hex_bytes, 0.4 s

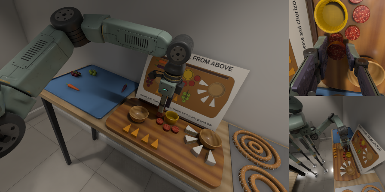R 135 335 413, 6 99 14, -48 15 -86, 30. Base. Camera 435, 10 58 81, 99 -16 0

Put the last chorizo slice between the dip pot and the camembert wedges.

C2E7838447F680E818CB6800800800
